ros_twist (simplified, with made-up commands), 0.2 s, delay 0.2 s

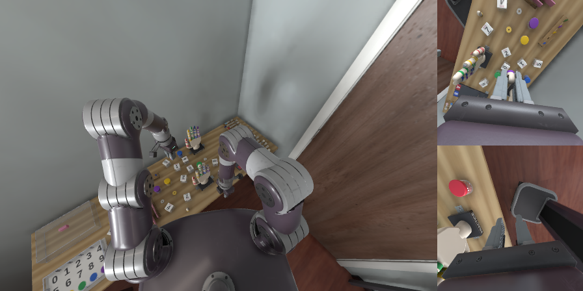R 303 -89 113, -1 0 -100, -88 -47 1, 26. L 476 171 296, 0 1 -100, 64 77 1, 16. Base. Camera 17 -10 939, 60 -9 -79, -15 -99 0

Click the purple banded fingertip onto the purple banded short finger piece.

right_twist: {linear: {x: 0.000, y: 0.000, z: 0.000}, angular: {x: 0.00, y: 0.00, z: 0.00}}
right_gripper: {position: 0.026}
left_twist: {linear: {x: 0.035, y: -0.288, z: 0.005}, angular: {x: 0.01, y: 0.02, z: -0.52}}
left_gripper: {position: 0.000}
cmd_vel: {linear: {x: 0.000, y: 0.000}, angular: {z: 0.00}}
